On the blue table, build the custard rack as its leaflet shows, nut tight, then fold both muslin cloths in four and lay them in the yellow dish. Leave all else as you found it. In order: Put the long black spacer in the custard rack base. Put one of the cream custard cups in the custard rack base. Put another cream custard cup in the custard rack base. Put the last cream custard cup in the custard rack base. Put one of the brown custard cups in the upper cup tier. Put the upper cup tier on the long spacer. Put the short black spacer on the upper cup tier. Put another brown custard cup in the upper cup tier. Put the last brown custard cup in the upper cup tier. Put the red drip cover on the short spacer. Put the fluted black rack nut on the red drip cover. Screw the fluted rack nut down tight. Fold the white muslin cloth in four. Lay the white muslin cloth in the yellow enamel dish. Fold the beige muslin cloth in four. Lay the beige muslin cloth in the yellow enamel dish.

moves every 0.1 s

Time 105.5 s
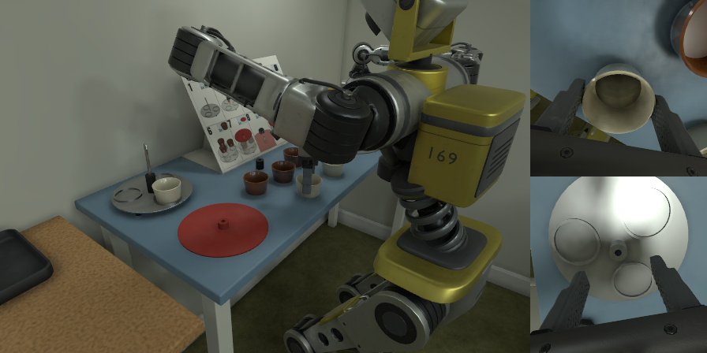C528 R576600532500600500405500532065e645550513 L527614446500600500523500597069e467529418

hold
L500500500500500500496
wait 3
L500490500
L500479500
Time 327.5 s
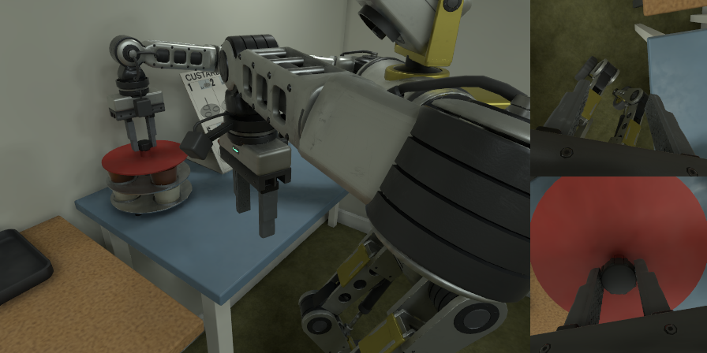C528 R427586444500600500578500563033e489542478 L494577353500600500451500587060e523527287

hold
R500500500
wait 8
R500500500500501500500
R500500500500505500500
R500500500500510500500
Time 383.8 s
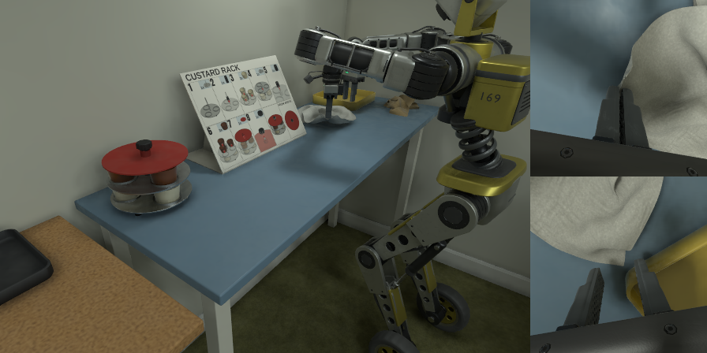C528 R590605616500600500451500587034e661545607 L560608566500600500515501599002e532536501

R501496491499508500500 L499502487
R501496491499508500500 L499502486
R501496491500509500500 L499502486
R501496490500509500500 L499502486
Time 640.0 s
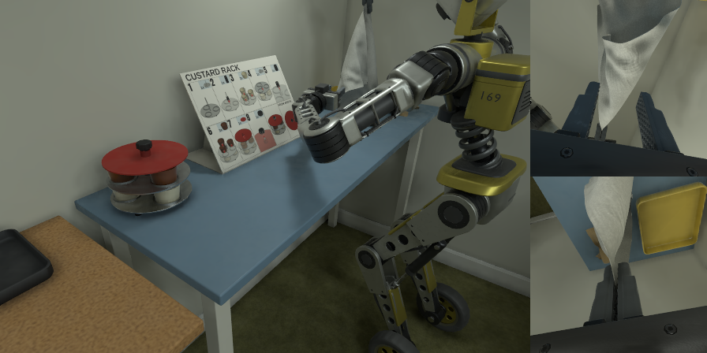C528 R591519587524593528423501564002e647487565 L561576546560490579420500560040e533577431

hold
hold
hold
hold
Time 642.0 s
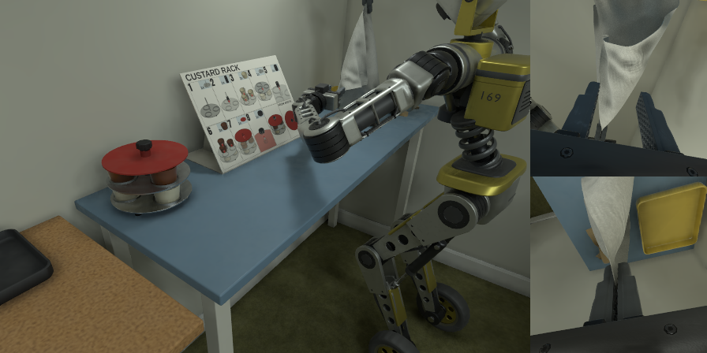C528 R591519587524593528423501564002e647487565 L561576546560490579420500560040e533577431

hold
hold
hold
R500500500501502500500
R501500499501505500500
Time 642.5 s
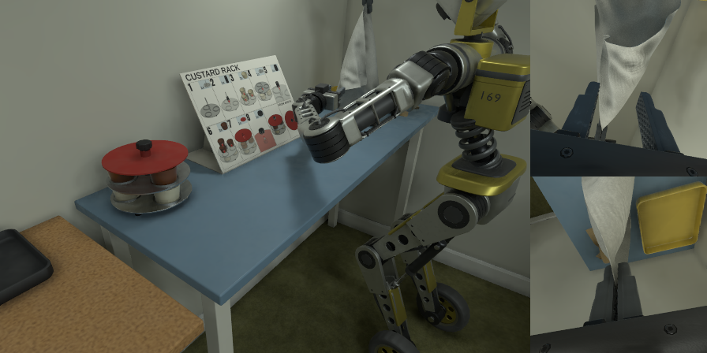C528 R591519587524593528424500565002e647487564 L561576546560490579420500560040e533577431

R501500497500508501500
R501500497499510501500
R502500497500511501500e497500495
R502500497500511501500
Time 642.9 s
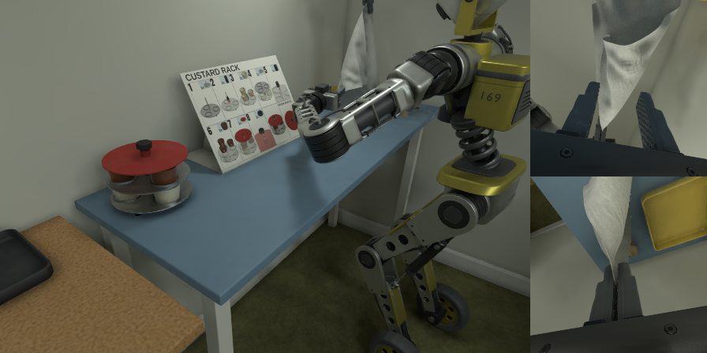C528 R592520586527593524434499575002e646487563 L561576546560490579420500560040e533577431

R502500496500511501500e498498492
R501501497500511501500e498497491
R501500497500511501500
R501500497500511501500e498498493
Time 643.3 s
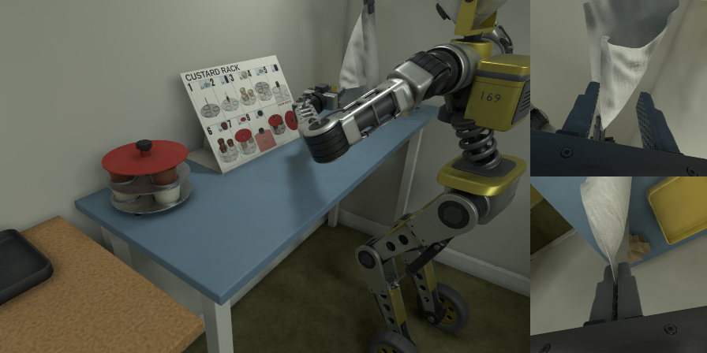C528 R593519585529594519448498585002e645487561 L561576546560490579420500560040e533577431

R501500497500510501500 L500500500
R501499496500510502500e498498492
R502500496499511502500e498499492
R502500496500511501500e498499493
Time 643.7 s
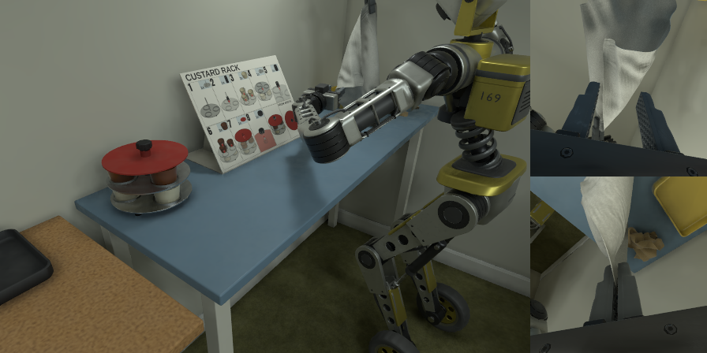C528 R593520583529595514462498593002e644486557 L561576546560490579420500560040e533577430

R501501497500511501500e498499494
R501501497500511501500
R501500497500511501500
R501501497500510501500
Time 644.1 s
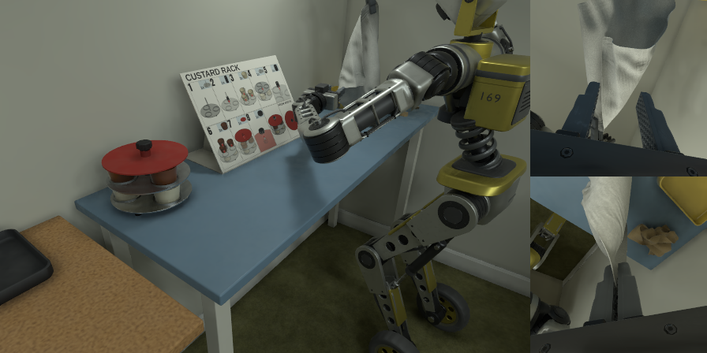C528 R594520582530595509478497598002e644486556 L561576546560490579420500560040e533577430

R501502496500510501500
R502501496500511501500
R502500497500511502500
R501500497500511502500
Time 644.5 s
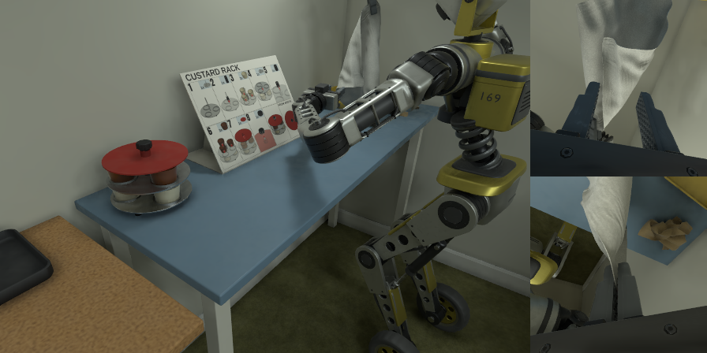C528 R594520580529596505494497600002e645485556 L561576546560490579420500560040e533577430

R501500497500511501500
R501500497500511501500
R501500497500511501500
R501500496499510501500
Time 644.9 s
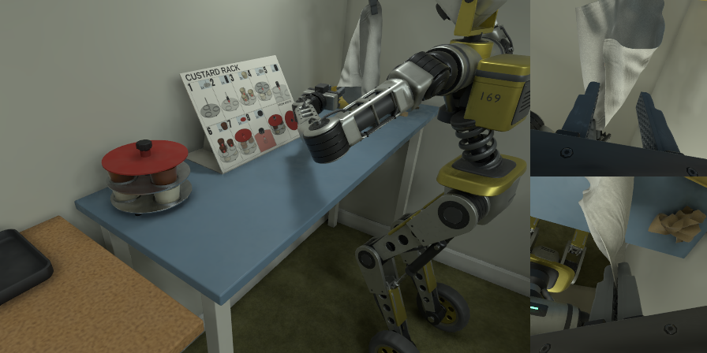C528 R595520579528596500509497600002e645485556 L561576546560490579420500560040e533577430

R500500497499510501500
R500500497500511501500
R501500497500511501500
R501499497500511501500
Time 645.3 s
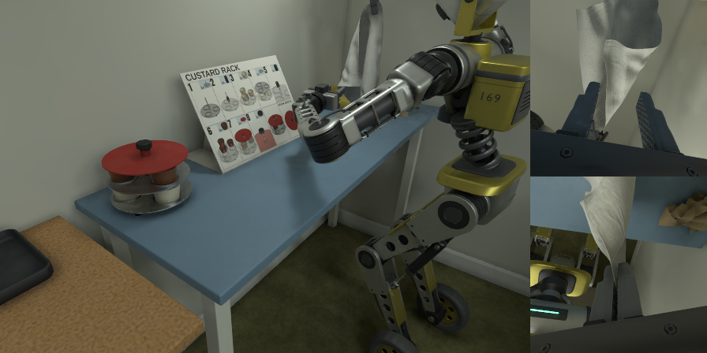C528 R595520577526596495527498596002e646484556 L561576546560490579420500560040e533577430

R500499497500511501500e504500507
R500500497500511501500
R501501497499511501500e506500510
R500500497499510501500e506501511
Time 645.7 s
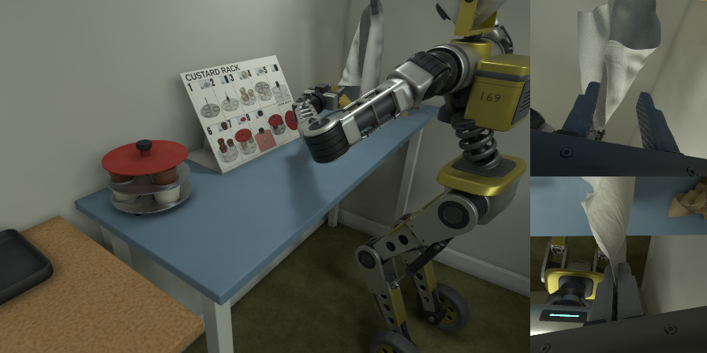C528 R595520576523597490543499590002e649484559 L561576546560490579420500560040e533577430

R500500498500509501500
R500500497500508501500e505500505
R500499497500507501500
R500500500500505500500e503501505
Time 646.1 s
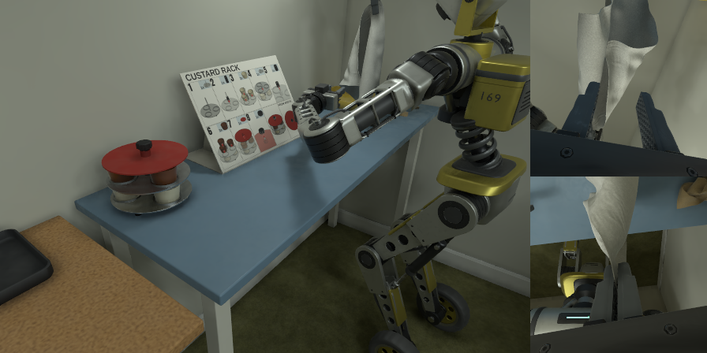C528 R595520575520597487554500584002e651484561 L561576546560490579420500560040e533577430

R500500500e502501504
hold
hold
hold
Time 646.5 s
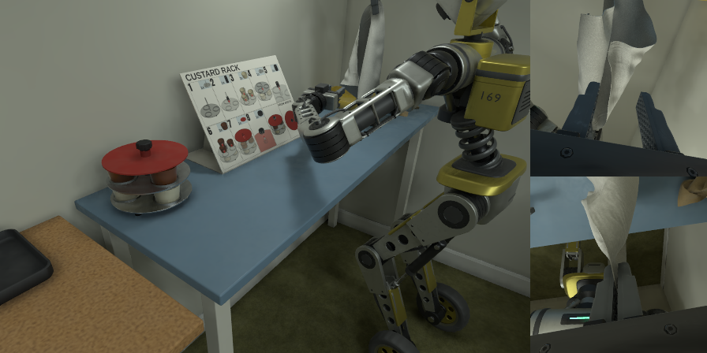C528 R595520575520597487555499583002e651485563 L561576546560490579420500560040e533576430

R500500500
hold
hold
hold
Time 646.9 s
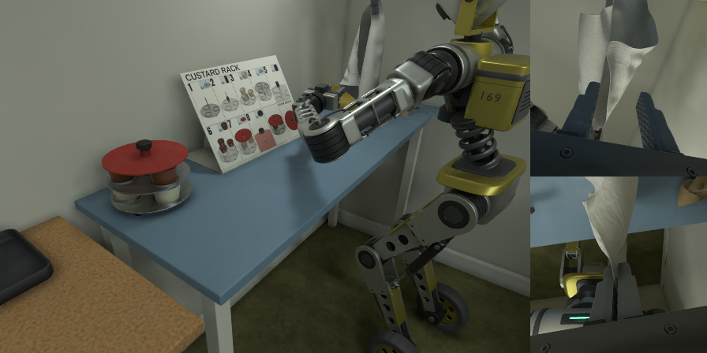C528 R595520575520597487555500583002e651485563 L561576546560490579420500560040e533576430

hold
hold
hold
hold
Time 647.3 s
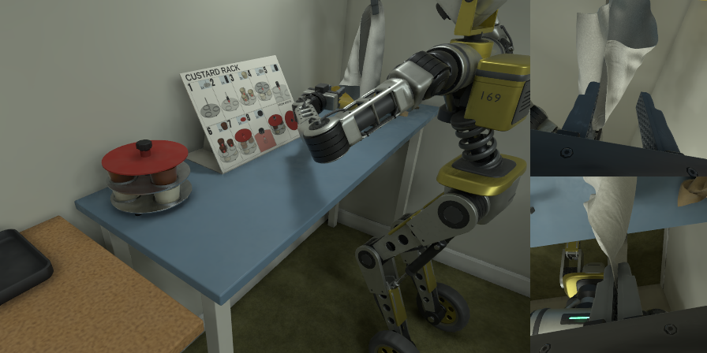C528 R595520575520597487555500583002e651485563 L561576546560490579420500560040e533577430

hold
hold
hold
hold
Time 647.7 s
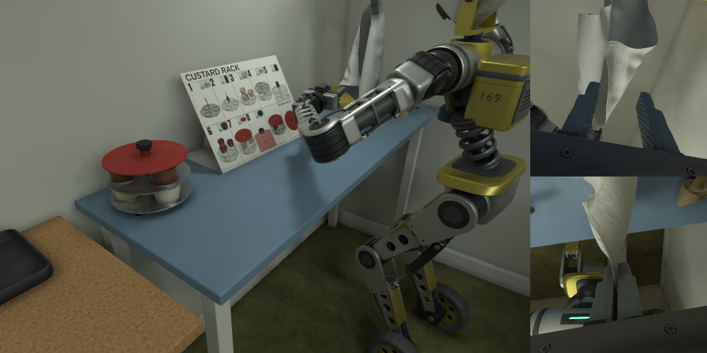C528 R595520575520597487555500583002e651485562 L561576546560490579420500560040e533576430

hold
hold
hold
hold
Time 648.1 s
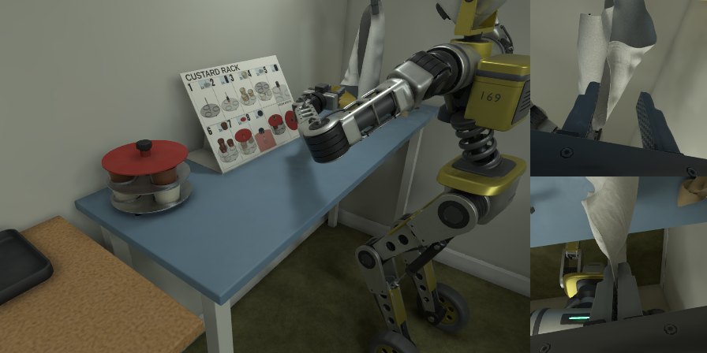C528 R595520575520597487555499583002e651485562 L561576546560490579420500560040e533576430

hold
hold
hold
hold
hold
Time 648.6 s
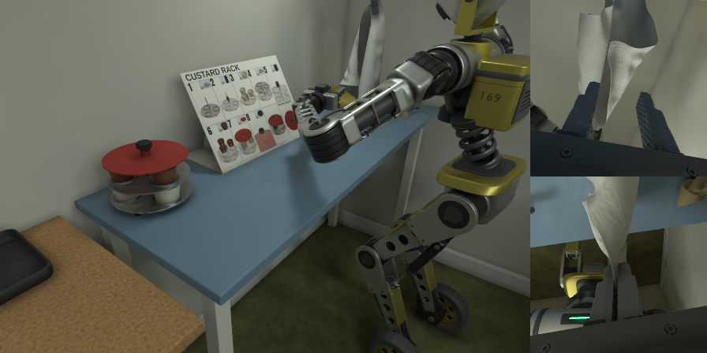C528 R595520575520597487555500583002e651485562 L561576546560490579420500560040e533576430

hold
hold
hold
hold
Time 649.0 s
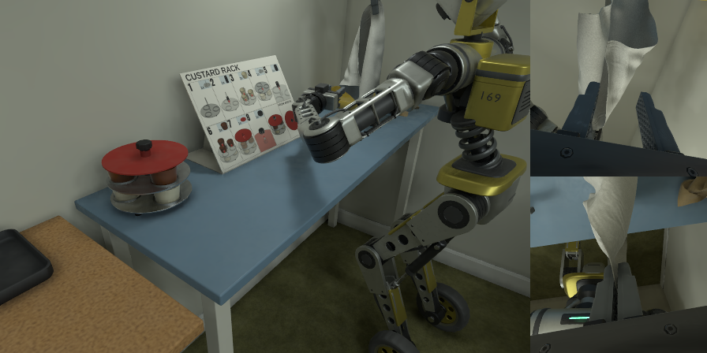C528 R595520575520597487555500583002e651485563 L561576546560490579420500560040e533576430

hold
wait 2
R500500500500502500500 L501499501
R500500499500505500500e502501503 L502498502
R499500499501507501500e503501505 L503498502500499500500
